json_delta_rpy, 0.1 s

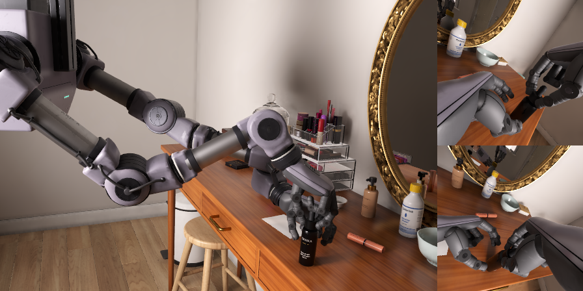R 672 -204 101, 0 0 -100, 98 -18 0, 15, tips 15 32 124, 22 61 125, 5 63 125, -11 40 63, -27 38 56. L 682 -175 50, -15 -90 -41, -99 16 0, 47, tips 15 -16 125, 23 -78 126, 5 -78 125, -11 -40 66, -27 -37 59. Base. Camera 444 -980 447, 3 97 -24, 100 -3 4

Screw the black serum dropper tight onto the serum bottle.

{"right": {"position": {"x": 1.4, "y": 2.2, "z": 0.5}, "grip": 0.00, "little": {"little_x": -0.1, "little_y": 0.0, "little_z": -1.6}}}
